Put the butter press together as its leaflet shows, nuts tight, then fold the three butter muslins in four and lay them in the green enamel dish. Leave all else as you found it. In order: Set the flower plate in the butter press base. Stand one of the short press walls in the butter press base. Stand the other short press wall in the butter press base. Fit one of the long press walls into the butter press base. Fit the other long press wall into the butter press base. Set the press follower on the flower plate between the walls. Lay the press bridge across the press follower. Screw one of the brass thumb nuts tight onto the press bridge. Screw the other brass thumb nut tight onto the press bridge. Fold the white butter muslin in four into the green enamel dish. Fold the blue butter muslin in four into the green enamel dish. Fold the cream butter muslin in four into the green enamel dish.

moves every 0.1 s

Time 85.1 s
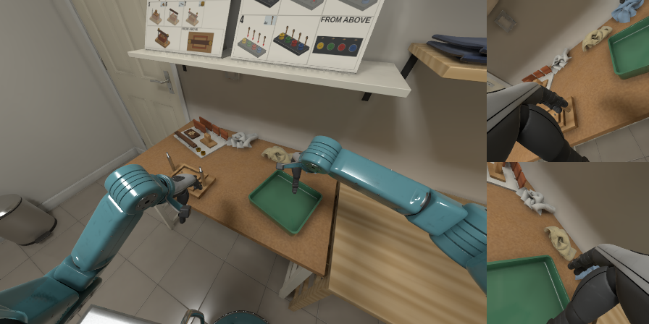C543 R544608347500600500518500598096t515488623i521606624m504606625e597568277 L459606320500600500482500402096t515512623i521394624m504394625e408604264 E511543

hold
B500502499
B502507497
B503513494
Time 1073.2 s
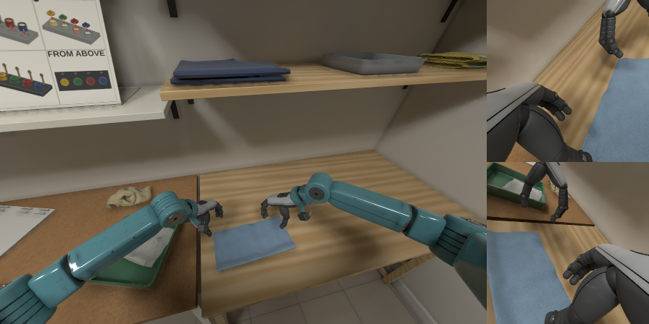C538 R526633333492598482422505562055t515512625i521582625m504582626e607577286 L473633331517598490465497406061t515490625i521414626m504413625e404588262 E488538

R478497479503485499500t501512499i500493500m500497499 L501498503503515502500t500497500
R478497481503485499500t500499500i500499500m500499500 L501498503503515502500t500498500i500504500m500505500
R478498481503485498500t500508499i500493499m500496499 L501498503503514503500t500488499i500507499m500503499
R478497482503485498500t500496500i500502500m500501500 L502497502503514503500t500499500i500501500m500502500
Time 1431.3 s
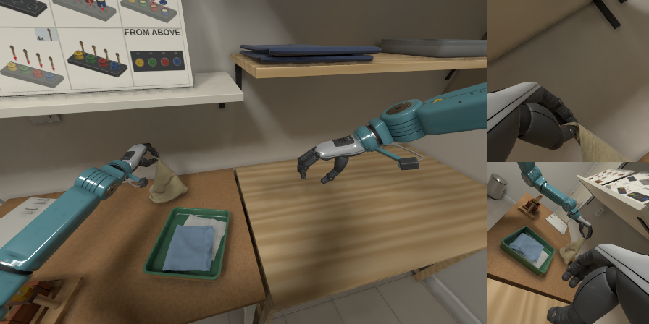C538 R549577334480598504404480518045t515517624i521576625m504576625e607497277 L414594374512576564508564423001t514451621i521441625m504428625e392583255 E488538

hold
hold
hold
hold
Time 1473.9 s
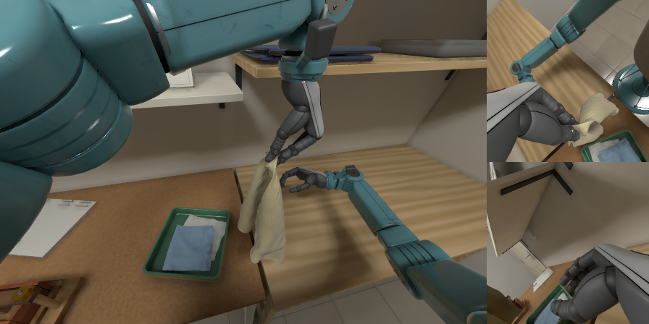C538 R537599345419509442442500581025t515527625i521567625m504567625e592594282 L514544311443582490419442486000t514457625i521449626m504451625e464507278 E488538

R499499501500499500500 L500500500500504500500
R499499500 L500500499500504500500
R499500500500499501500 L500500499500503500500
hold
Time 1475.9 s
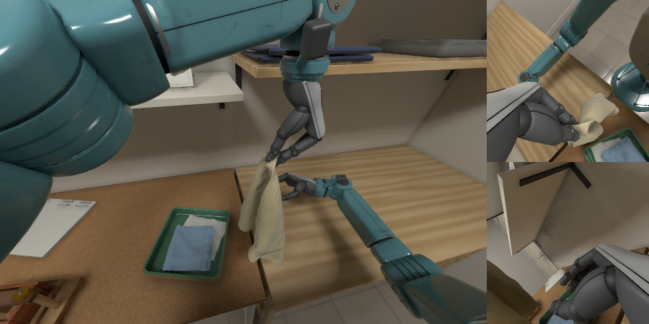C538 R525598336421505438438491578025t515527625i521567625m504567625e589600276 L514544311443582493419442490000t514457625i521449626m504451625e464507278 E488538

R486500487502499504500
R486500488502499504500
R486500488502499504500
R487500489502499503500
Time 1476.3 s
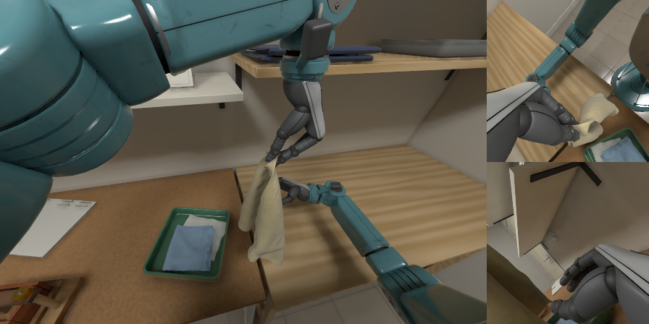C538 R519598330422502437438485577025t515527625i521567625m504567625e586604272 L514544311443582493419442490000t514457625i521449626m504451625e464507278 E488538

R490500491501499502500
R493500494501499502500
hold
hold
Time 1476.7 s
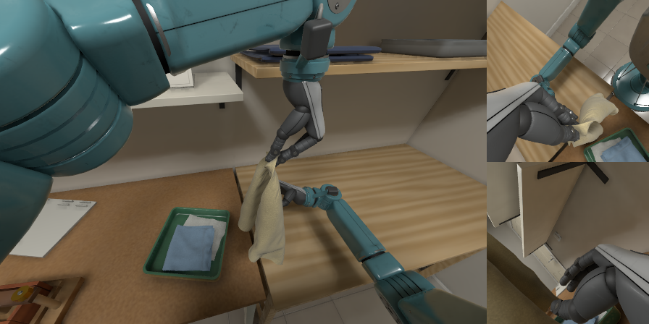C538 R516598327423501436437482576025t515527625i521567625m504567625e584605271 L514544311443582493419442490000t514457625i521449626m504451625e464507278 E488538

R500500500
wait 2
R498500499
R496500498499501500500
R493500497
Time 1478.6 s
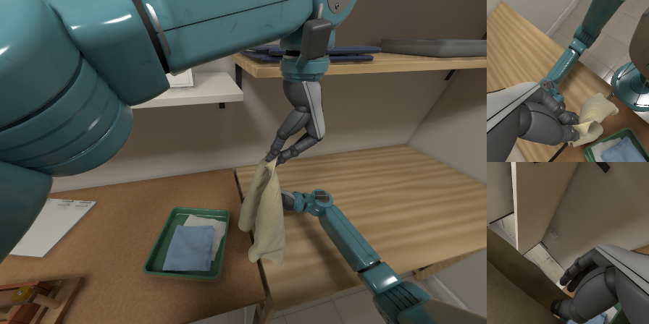C538 R505598323420500440440488579025t515527625i521567625m504567625e582608266 L514544311443582493419442490000t514457625i521449626m504451625e464507278 E488538

R497501498
R498500498t500506500i500496500m500495500
Rt500505500i500495500m500495500
R500500500t500505500m500495500
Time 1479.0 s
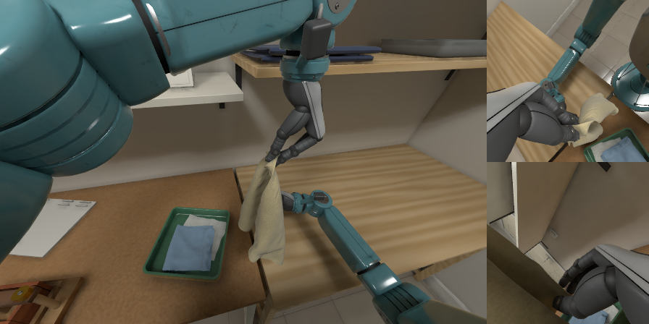C538 R505598323420500440440488579013t516534625i521562625m504561625e582608266 L514544311443582493419442490000t514457625i521449626m504451625e464507278 E488538

Rt500505500i500495500m500495500
Rt500505500i500495500m500495500
Rt499505500i500495500m500495500
Rt499505500i500495500m500495500
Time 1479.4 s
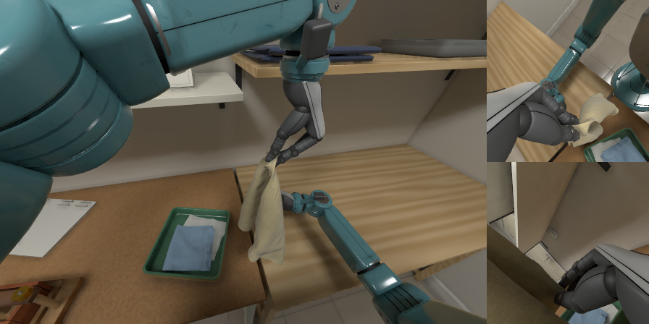C538 R505598323420500440440488579001t515540625i521556625m504555625e582608266 L514544311443582493419442490000t514457625i521449626m504451625e464507278 E488538

Rt500506500i500495500m500495500
Rt500506500i500494500m500495500
Rt500506499i500493499m500494500
Rt501510497i499491497m500495498
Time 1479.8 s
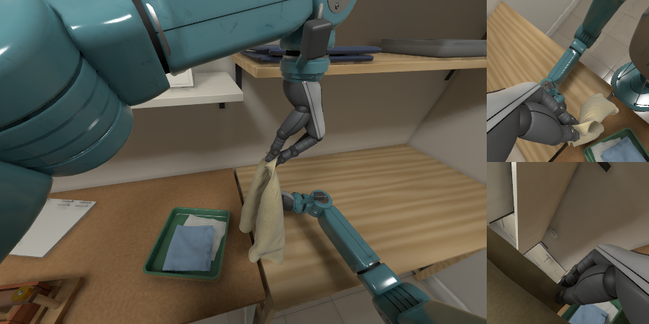C538 R505598323420500440440488579000t515541626i522553627m504550626e582608266 L514544311443582493419442490000t514457625i521449626m504451625e464507278 E488538

Rt502523492i498484494m501492496
Rt504534486i497478490m501489494
Rt504537483i496476488m501488493
hold
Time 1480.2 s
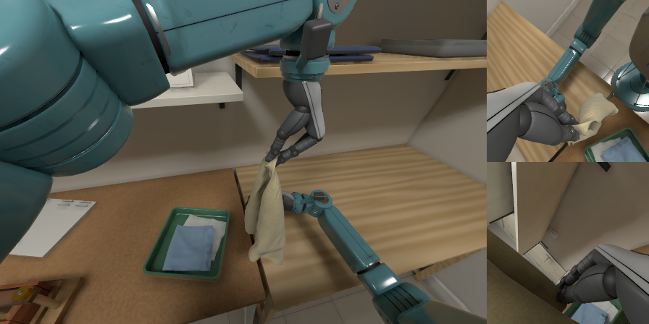C538 R505598323420500440440488579000t514544625i522551626m503549626e582608266 L514544311443582493419442490000t514457625i521449626m504451625e464507278 E488538

hold
Ri496478489
hold
hold
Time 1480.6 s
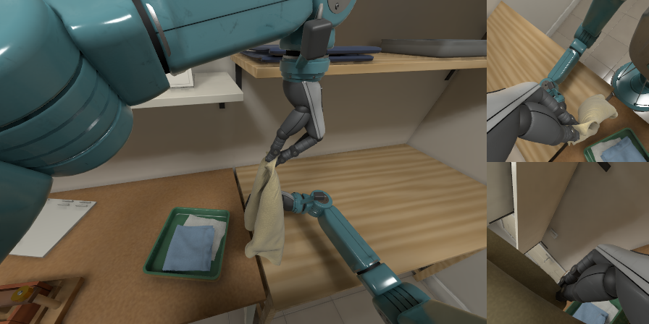C538 R505598323420500440440488579000t516544625i523550626m507550626e582608266 L514544311443582493419442490000t514457625i521449626m504451625e464507278 E488538

hold
hold
hold
hold
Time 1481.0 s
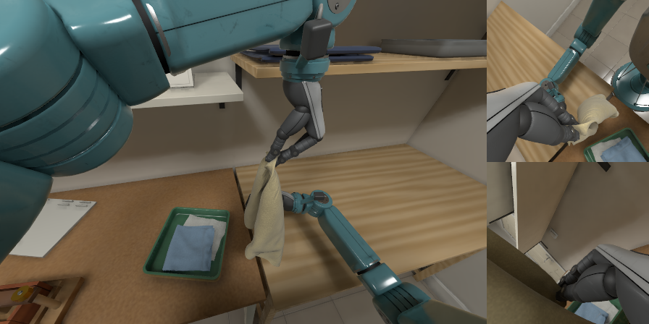C538 R505598323420500440440488579000t516544625i522551626m507550626e582608266 L514544311443582493419442490000t514457625i522449626m504451625e464507278 E488538

hold
hold
hold
hold
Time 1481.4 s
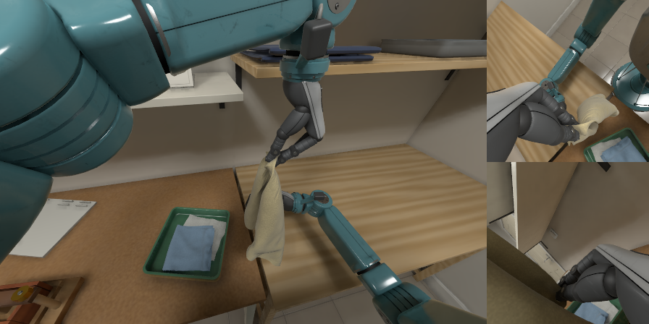C538 R505598323420500440440488579000t516544625i522551626m507550626e582608266 L514544311443582493419442490000t514457625i522449626m504451625e464507278 E488538

hold
hold
hold
hold
hold
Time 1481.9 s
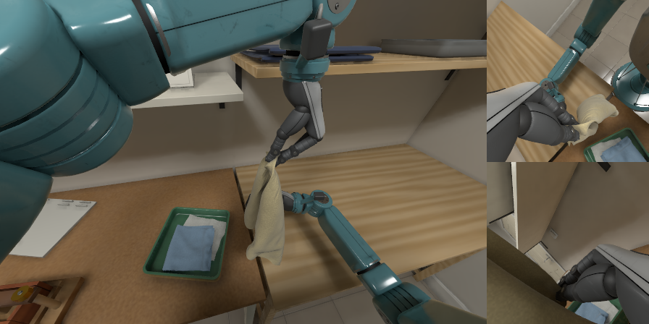C538 R505598323420500440440488579000t516544625i522551626m507550626e582608266 L514544311443582493419442490000t514457625i522449626m504451625e464507278 E488538

R503500501500500499500 L500500500500501499500
R506499502501500499500 L500500500500500497500
R510499503502500498500 L500500500500500496500
R512499504502501498500 L500500500501500496500
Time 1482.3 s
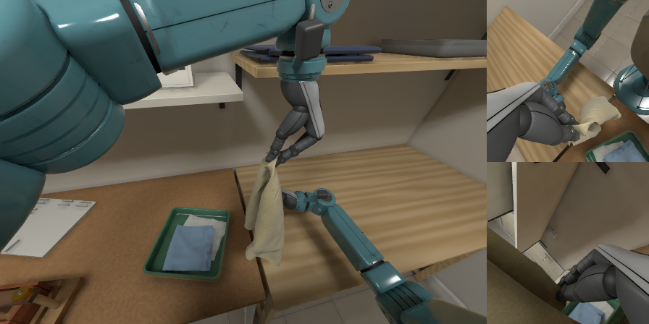C538 R508598324420503440440488579000t516544625i522551626m507550626e584608266 L514544311446584493416446490000t514457625i521449626m504451625e461507279 E488538

R514498504502501498500 L500500499501500495500
R516498504502501497500 L500500499501499494500
R518498506502501497500 L500500500500499493500
R519498506503501497500 L500500500500500492500
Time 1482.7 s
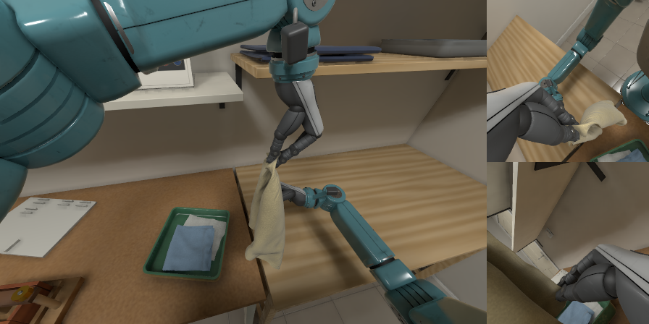C538 R515598326419508441441489580000t516544625i522551626m507550626e588606267 L514545311454589494412454489000t514457625i521449626m504451624e456506280 E488538

R521497506503501496500 L500500499501500491500
R522495506503502495500 L500500499502499490500
R523495506504502495500 L500500499501499489500e476497501
R523495506504502495500 L500500499501499489500
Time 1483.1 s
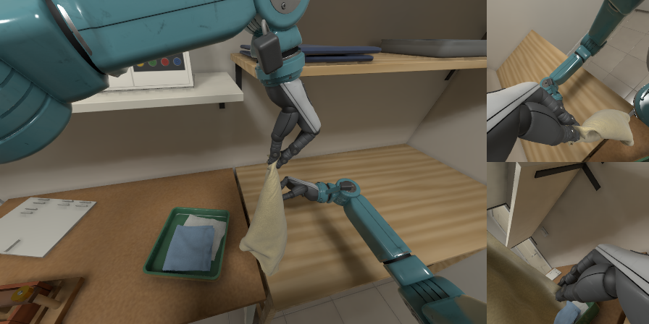C538 R524596329419517444442488581000t516544625i522551626m507550626e594603267 L515545311468595495406468487000t514458625i521449626m504451624e446507281 E488538

R523495505504502495500 L500500499502499488500e475498500
R523494505505502494500 L501501499502499487500
R521493504505502494500 L500501498502498487500
R520492503505502494500 L500501498502498487500
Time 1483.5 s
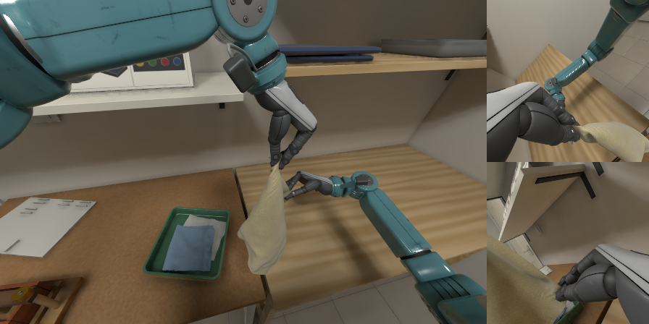C538 R534594331419527448444488582000t516544625i522551626m507550626e600598267 L516545310486599498402486484000t514458625i521449626m504451624e436507282 E488538

R518492501504502494500 L501501498502498487500
R518492501504502494500 L501501499502498487500
R517491500505502494500 L501501498502498487500
R517491499505502494500e516487496 L501501498502498487500
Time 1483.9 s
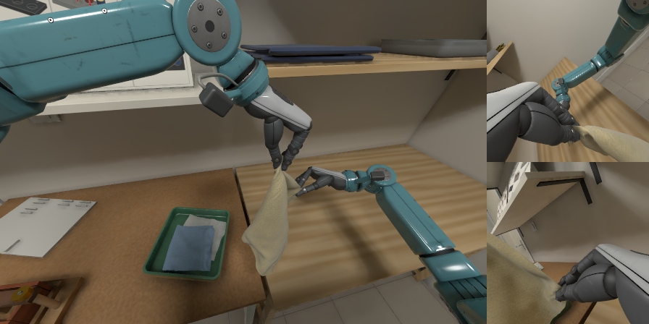C538 R541591331420538453446487583000t516545625i522552626m507550626e606594266 L517546309505600501402505481000t514458625i521449626m504451624e425512282 E488538

R517490499504502494500 L501502498502498487500
R517490499504502494500 L501502498502498487500
R517491499505502494500 L501503498503499487500
R518490499505502494500 L501502497504500488500
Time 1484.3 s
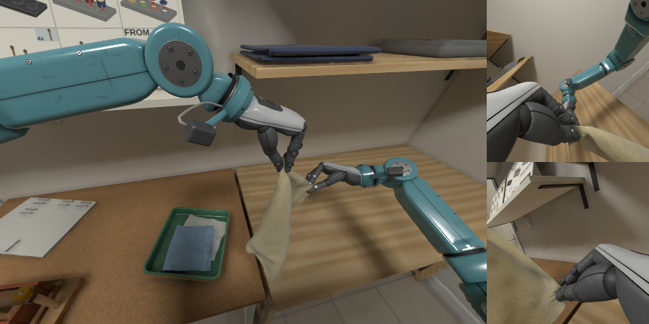C538 R549587331422548459447486584000t516545625i522552626m507550626e612589264 L518547309524597506405524480000t514458625i521449626m504451624e417517282 E488538

R519489499505502493500 L502503497505502489500
R519488498505502493500 L503504497506504490500
R519487498505503493500 L503504497507506490500
R519487498505503493500 L503504496507506491500
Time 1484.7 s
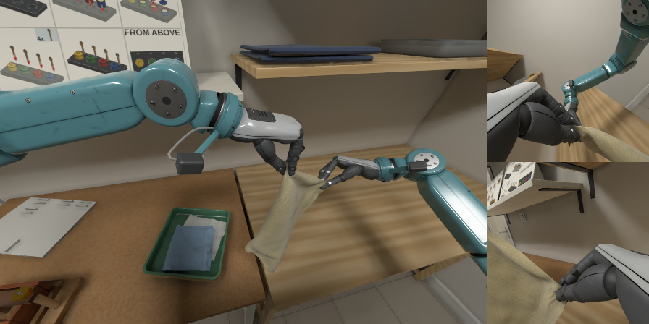C538 R557582331426558466449486585000t516545625i522552626m507550626e617584261 L520548308538591512409540488000t514458625i521449626m504451624e411524282 E488538

R519487497505502493500 L504505495507506491500
R519487497505502493500 L504505496507506490500
R519487496505502493500 L503505496506506490500
R518487496505502493500 L503506496507506491500
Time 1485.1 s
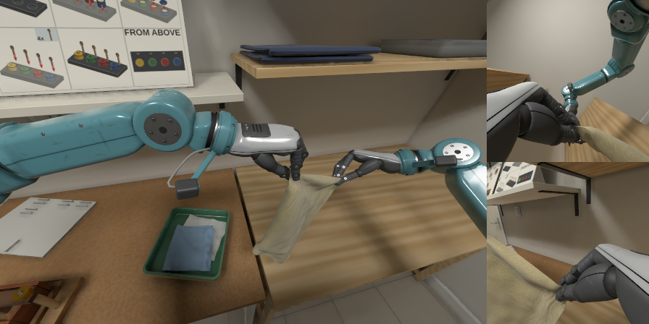C538 R566577330431568473451484586000t516545625i522552626m507550626e621579259 L522550306552584517415553501000t514458625i521450626m504451624e408533282 E488538

R516489496505503493500 L504506496507506491500
R516490496505503493500 L504506495507506491500
R514490495505502494500 L504506495508507494500
R513490495504501494500 L505506496510507498500
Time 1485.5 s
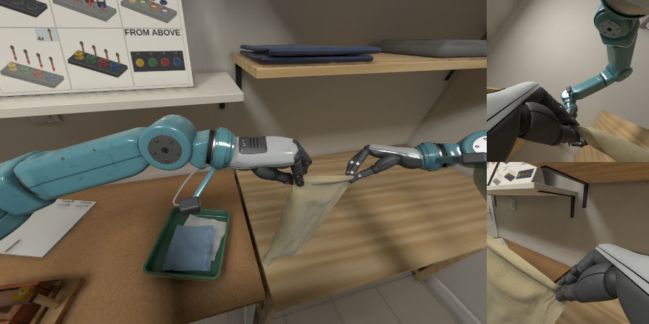C538 R572573328437576481452482586000t516545625i522552626m507549626e624577256 L524552304562576521422560515000t514458625i521450626m504451624e408544282 E488538

R513491495503501495500 L506507496511507501500
R513490495503502495500 L506506495511507501500
R512491495503502495500 L505507494511508501500
R511492495504502495500 L505507495511508501500
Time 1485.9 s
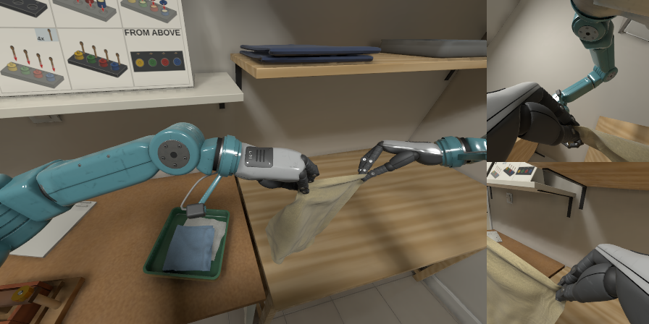C538 R578569326443581486454482587000t516544625i522552626m507549626e625575254 L527555302564572527423555534000t514458625i521450626m504451624e410549283 E488538

R510492495504501495500 L505507496511507501500
R510493494503501495500 L505507495510507501500
R510494494503502495500 L505508494510507501500e505505501
R509495495504502495500 L505508495511507501500
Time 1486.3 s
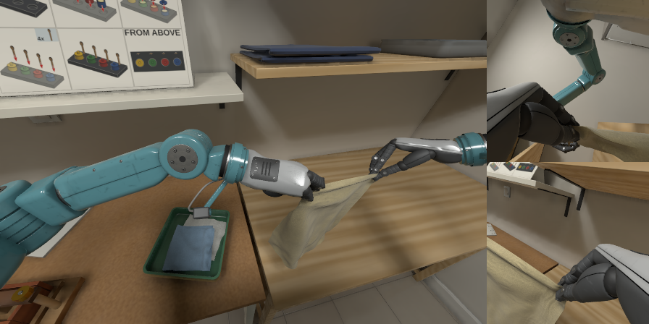C538 R582566324448585492454480587000t516544625i522552626m507549626e625575252 L529558301566569531427548549000t514458625i521450626m504451624e413553284 E488538

R508496495503501496500 L504508495511507502500
R508498495502501496500 L503508495511507502500
R508498495502501497500 L503508496511506502500
R507498496503501497500 L503508496511506503500e503495502
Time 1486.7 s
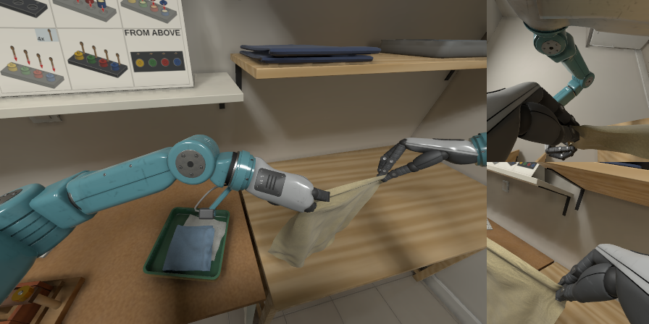C538 R585565322452588496455479587000t516544625i522552626m507549626e625576251 L531562299567565536432536563000t513458625i521450626m503450625e416556284 E488538

R507499496502501497500 L503508495511506503500e503491503
R507499497502501497500 L502507496511505503500e502495502
R506499497502501498500 L502507496510504503500e502498501
R505499497502501498500 L501506496509504503500e502498501
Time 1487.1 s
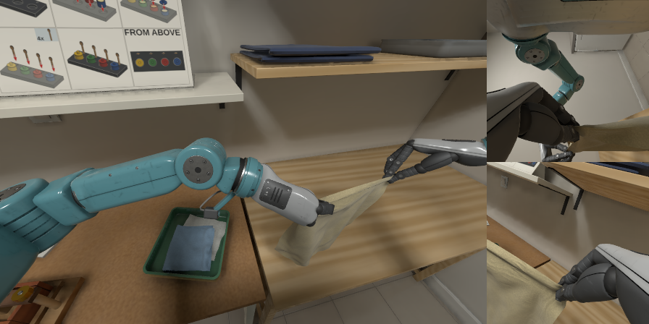C538 R587565320456590500456478587000t516544625i522552626m507549626e624577249 L533564298568561541435523573000t513458625i521450626m503450625e417554285 E488538

R504499497501501498500 L500506496508504502500e501498501
R504499498501500498500 L500505497507504502500e501499501
R504499499501500498500m498488494 L500505497506503502500
R504500499501501498500 L500505497505503502500
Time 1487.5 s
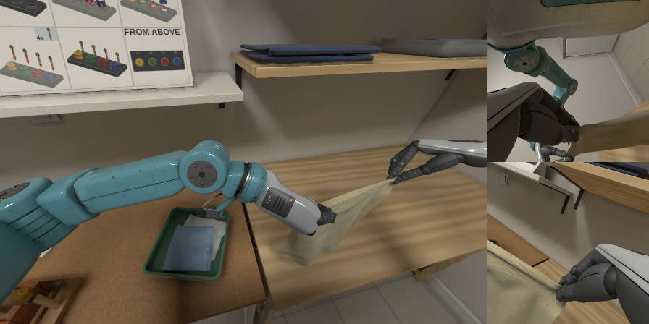C538 R589565319458591501455478587000t515545625i522552626m504548625e624578249 L534566297569559543439514578000t513458625i521450626m503450625e418553286 E488538

R503500499 L500504497505503502500
R502499499501500499500 L499503498504502502500
R502499500 L499503498503501501500
R502500500 L498502498502501501500
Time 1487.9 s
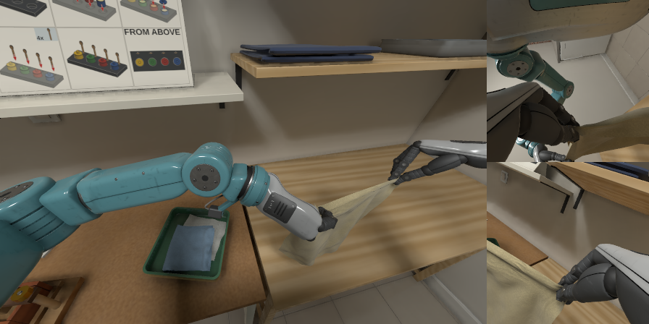C538 R589565318459591502455478587000t515545625i522552626m502546625e624578248 L534567296569557544441509581000t513458625i521450626m503450625e419553286 E488538

R502500500 L498501499
L498500500501500501500
hold
hold
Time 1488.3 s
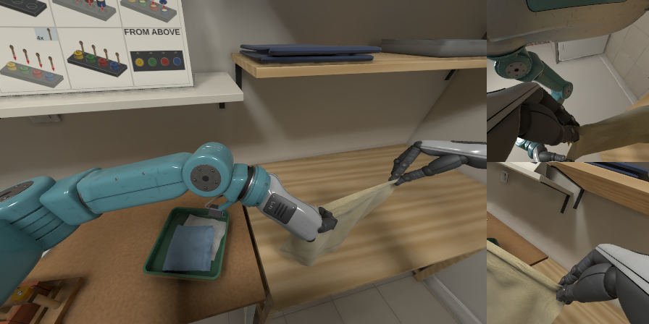C538 R589565318459591502455478587000t515545625i522552626m502546625e624578248 L534567296569557545442507581000t513458625i521450626m503450625e419553286 E488538

hold
hold
hold
R501502501 L498503499
R500505501 L497506500
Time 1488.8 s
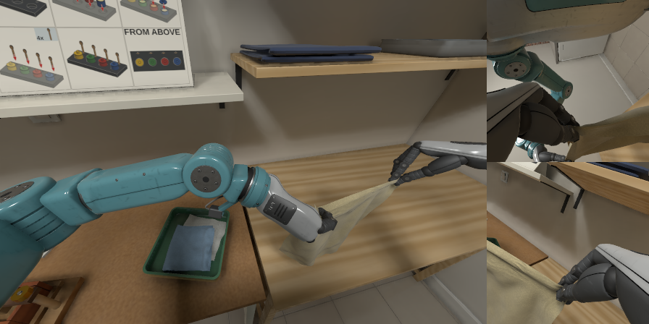C538 R589565318459591502455478587000t515545625i522552626m502546625e624578248 L534568296569557545442507581000t513458625i521450626m503450625e419553286 E488538

R499508502500501499500 L497508500
R498510503 L496510501500499500500
R498513503 L496512503500499499500
R497515504499500500500 L496514504
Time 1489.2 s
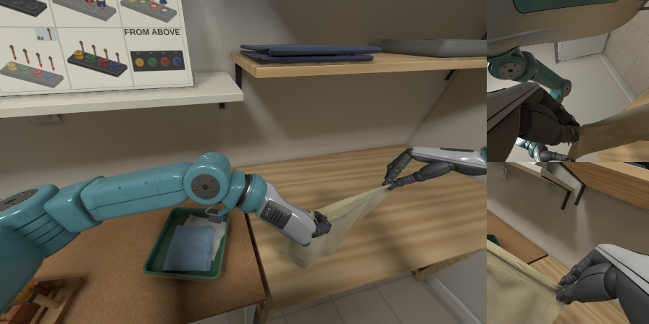C538 R588570319460592502456479587000t515545625i522552626m502546625e623581247 L533573297569556545441507581000t513458625i521450626m503450625e418556285 E488538

R496517506 L495515505
R495517508499500499500 L495516507500499499500
R494517509499499499500 L494517509
R494517511499499499500 L493516511
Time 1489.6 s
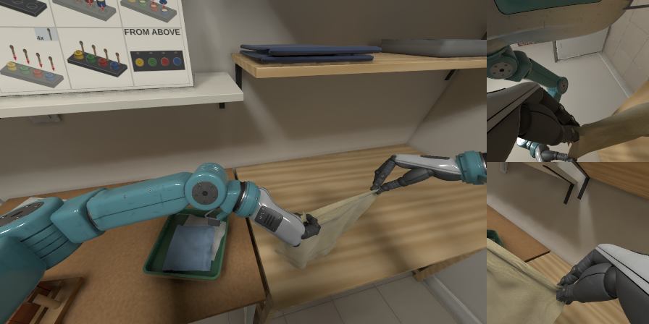C538 R586577322461592500455481587000t515545625i522552626m502546625e622583246 L531579300570555546441508580000t513458625i521450626m503450625e417562283 E488538

R494516514 L493515514501500500500
R494514517499500499500 L493513516501500499500e497509495
R493512518 L492512518
R493511519499500499500 L492512519
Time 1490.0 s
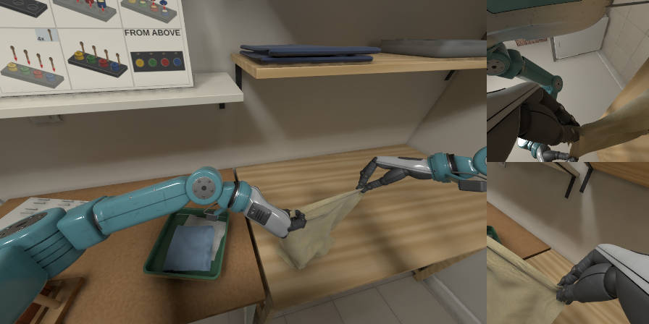C538 R583584329462593499454483587000t515545625i522552626m502546625e622582249 L528585307570554546441508580000t513458625i521450626m503450625e416567281 E488538

R493511519498500499500 L492511518
R493510519 L492510518
R493509520499499499500e504489513 L492509519
R493508520499499499500 L492509519
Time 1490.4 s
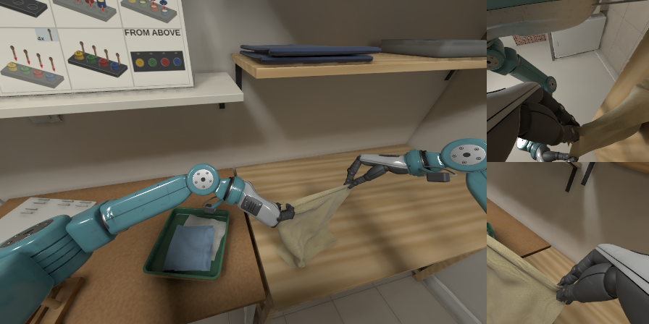C538 R580588337464593496453486587000t515545625i522552626m502546625e623578255 L525589315571554546441508580000t513458625i521450626m503450625e417571280 E488538

R494509520 L492510518501500500500
R494510519499500499500 L492510518
R494511518 L493511518502501502500
R494512518 L493513517503502503500
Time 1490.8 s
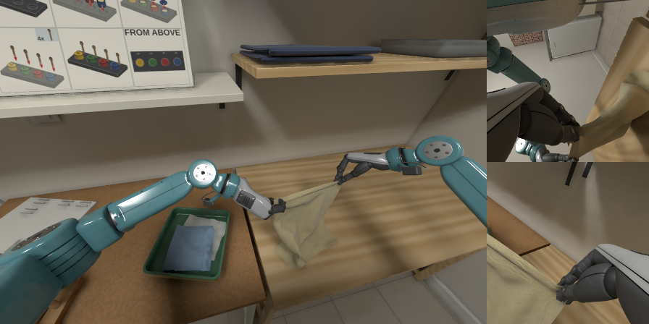C538 R577592345464593494453488587000t515545625i522552626m502546625e623575261 L522594323570554546442505581000t513458625i521450626m503450625e420573280 E488538

R494513517 L493514516503503503500
R494514516 L492514516503503503500e506497503
R494514516 L493514516504503504500
R494515516 L493515516504503504500
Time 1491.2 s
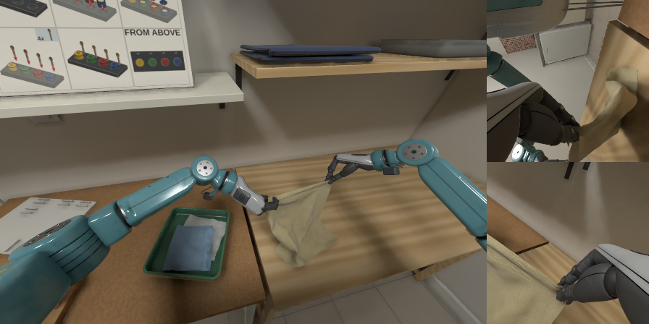C538 R574599352464593494453487587000t515545625i522552626m502546625e620577267 L520600330570555546446499584000t513458625i521450626m503450625e423572281 E488538

R495515516501500501500 L493516515504503505500
R495515516502501501500 L493515514505504505500
R495514515 L493515514506505505500
R496514514 L494515514505504506500
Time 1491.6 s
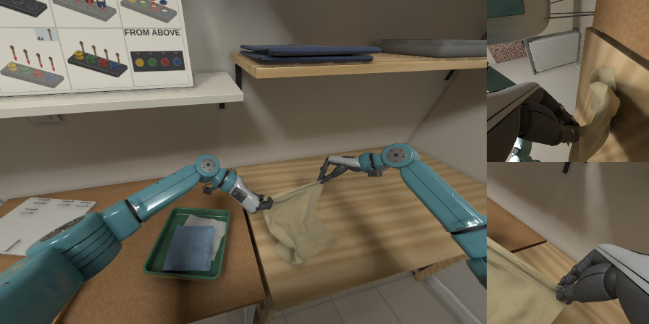C538 R572605358463593496453486587000t515545625i522552626m502546625e615580271 L517607336570556545452490587000t513458625i521450626m503450625e428572283 E488538

R496513513501500501500 L494513513505504506500
R497512511 L494512511505503505500
R497510509501501500500 L495510509504503504500
R498508508 L496508507503503503500
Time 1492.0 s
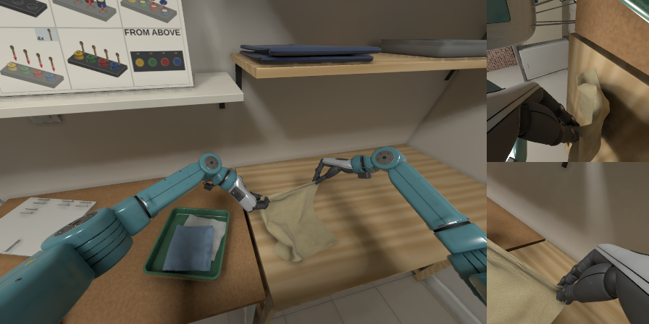C538 R570610362463593497454485587000t515545625i522552626m502546625e612583274 L516611340569557545457482589000t513458625i521450626m503450625e434570284 E488538

R499506506501500500500 L497506506502502503500
R499504504 L497505504502501502500e503494503
L498503502
R501500501
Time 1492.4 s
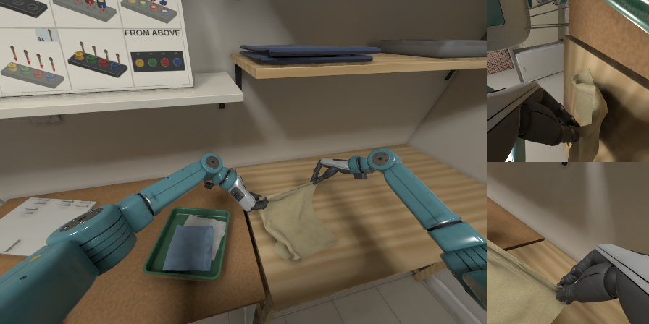C538 R570612364463593497454484587000t515545625i522552626m502546625e610584276 L515613342569557545459480589000t513458625i521450626m503450625e436569285 E488538

hold
hold
hold
R501497499 L499498499500499500500
R501494497 L500495497499498499500
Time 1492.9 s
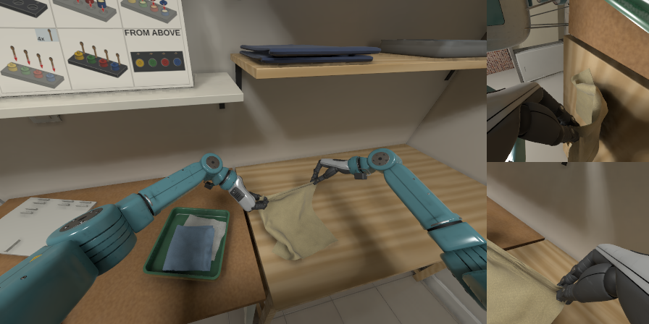C538 R570612364463593497454484587000t515545625i522552626m502546625e610584276 L515613342569557545459480589000t513458625i521450626m503450625e435569285 E488538

R502491494 L501492496498498497500
R503489492 L502490494498498496500
R503487490499500500500 L503487491498497495500
R503485489 L504485489497496493500
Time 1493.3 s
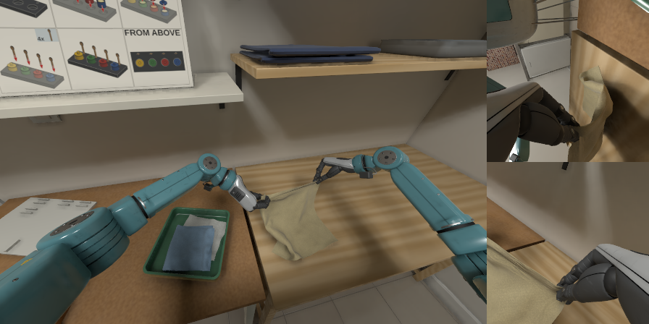C538 R571608361463593497454484587000t515545625i522552626m502546625e613582273 L516609339570554546454485588000t513458625i521450626m503450625e431570284 E488538

R504483487499499500500 L504483488496495492500
R504483485499499500500 L505483487497495492500
R504484484 L506483486498497492500
R504485484499500499500 L506484485498498492500e487506494
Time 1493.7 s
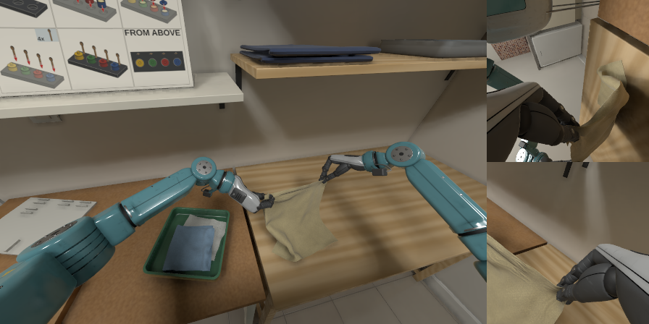C538 R572601355463593496453485587000t515545625i522552626m502546625e617579269 L519601334573548548448494585000t513458625i521450626m503450625e425574281 E488538

R505485484 L506485485499500492500e489506495
R506486484499499500500 L506486484500502492500e492508494
R506487483 L506487484500502491500e494509493
R507486483 L507486483500502491500
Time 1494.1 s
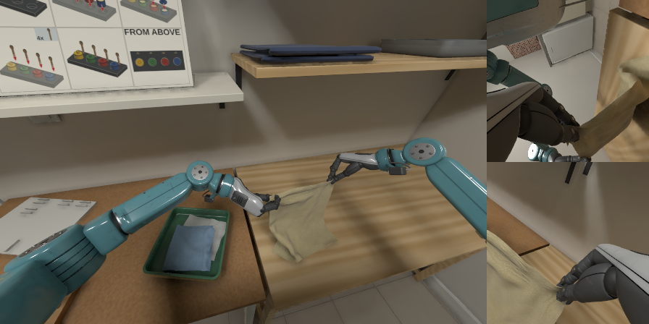C538 R575594348464593495453486587000t515545625i522552626m502546625e622575264 L521595327579540547448501585000t513458625i521450626m503450625e421576278 E488538

R507487483 L506487483500502492500
R507488483 L506487483500502492500
R507488483 L507488483500502492500
R507488483 L507487483500502493500
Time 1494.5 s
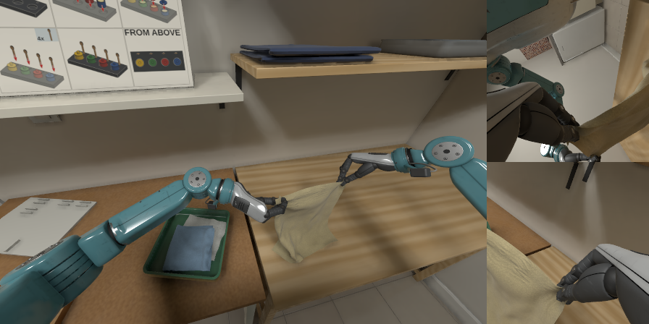C538 R578589340464593495453486587000t515545625i522552626m502546625e624574258 L524589319584530545451507587000t513458625i521449626m503450625e419581275 E488538

R507488482500501501500 L506487483499502494500
R507489482501501501500 L506487483499502494500
R507489483 L507488483499502494500
R506490483 L507488483499501494500e498505496
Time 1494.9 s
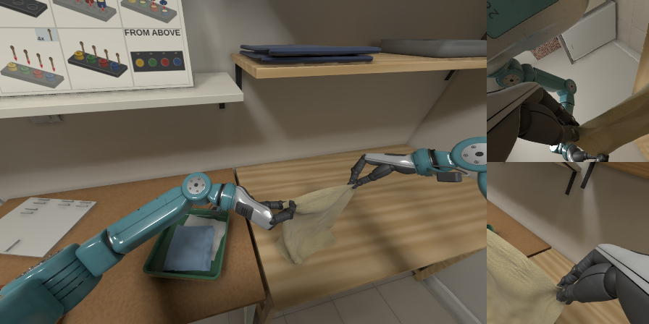C538 R581584333463593497454485587000t515545625i522552626m502546625e624577253 L527583312588523542454513588000t513458625i521449626m503450625e419584273 E488538

R506491483500500500500 L506488484498501494500e498504496
R506491484501500501500 L506489485498501494500
R505492487 L505490487499501495500
R504494490 L505492489499501496500
